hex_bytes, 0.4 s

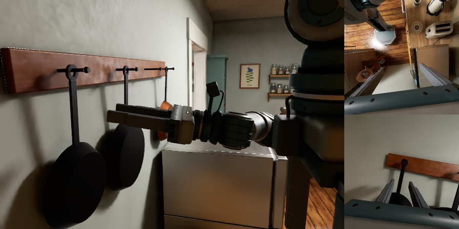R -122 91 494, -99 -16 5, 7 -7 100, 50. L 147 207 214, 0 100 0, -25 0 -97, 128. Camera 1857, 0 19 98, 100 2 0

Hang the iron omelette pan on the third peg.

8387C888577E80286D9B080C7F97FA800800800000
